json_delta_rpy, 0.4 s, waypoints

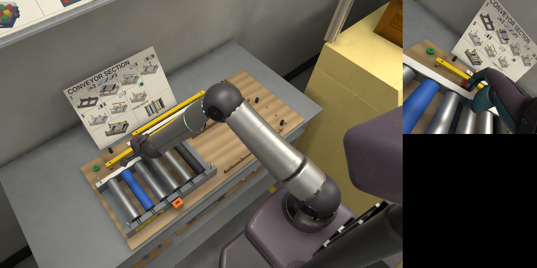R 633 258 91, 4 1 -100, 100 -2 4, 26, tips 14 27 124, 24 68 126, 7 68 126, -10 41 59, -22 40 54. Base. Camera 8 420 1130, 44 -33 -83, -61 -79 -1

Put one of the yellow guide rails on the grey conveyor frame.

{"arm": {"position": {"x": 0.0, "y": 0.3, "z": 14.1}, "grip": 0.28, "thumb": {"thumb_x": 0.9, "thumb_y": -0.5, "thumb_z": -0.1}, "index": {"index_x": 0.0, "index_y": -0.8, "index_z": 0.0}, "middle": {"middle_x": 0.0, "middle_y": 0.9, "middle_z": 0.2}, "ring": {"ring_x": 0.1, "ring_y": -0.8, "ring_z": 5.6}, "little": {"little_x": 0.5, "little_y": -0.9, "little_z": 5.2}}, "base": {"forward": -0.2, "left": 0.2, "turn_left": 0.0}}
